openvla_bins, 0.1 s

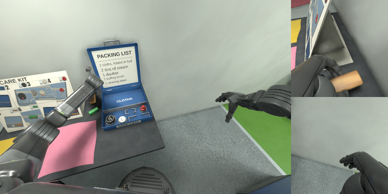R 376 60 528, 0 66 75, 9 -75 66, 96, tips 15 -12 123, 21 106 124, 4 106 125, -13 107 122, -28 104 102. L -370 -19 757, -1 17 99, 93 -35 7, 31, tips 15 -24 124, 24 -70 125, 6 -71 125, -10 -40 59, -21 -40 54. Base. Head 5 48. Camera 631, 0 -66 -75

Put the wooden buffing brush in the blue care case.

128 128 128 128 128 128 255 128 128 128 128 128 128 128 128 128 128 128 128 128 128 128 137 124 113 127 139 137 43 128 128 128 128 128 128 128 128 128 128 128 128 128 128 128 128 128 128 128 128
